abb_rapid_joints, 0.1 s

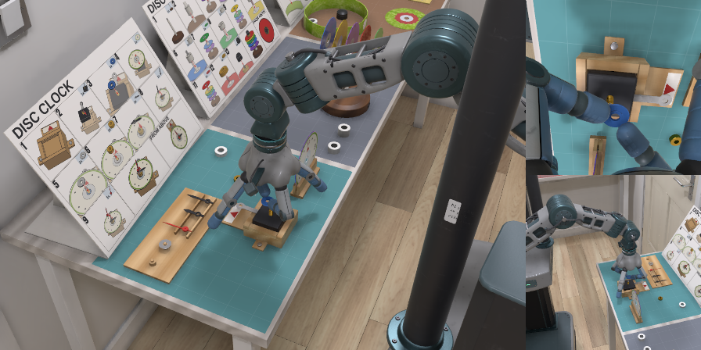R joints -17 -83 54 72 0 54 42, 132 530 61, 0 1 -100, 53 85 0, 16, tips 0 -17 127, 114 0 147, 0 18 127, -114 0 146. Torso joints 583. Base. Camera -579 80 920, 62 40 -68, 54 -84 -1
MoveAbsJ [-17.3,-82.9,53.8,71.9,-0.1,53.9,42.1], vmax, fine, tool0;
g_MoveTo 16.4;
Set_thumb [0.0,-17.4,126.9];
Set_index [113.9,0.0,146.6];
Set_middle [0.0,17.9,126.9];
Set_ring [-114.0,0.0,146.2];
Set_torso [582.7];
Set_base [0.0,0.0,0.0];

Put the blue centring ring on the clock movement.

MoveAbsJ [-16.8,-83.0,54.1,72.4,0.0,53.3,41.7], vmax, fine, tool0;
g_MoveTo 15.4;
Set_thumb [0.0,-17.1,126.6];
Set_index [114.3,0.0,145.9];
Set_middle [0.0,17.2,126.5];
Set_ring [-114.0,0.0,145.6];
Set_base [0.1,0.0,0.0];
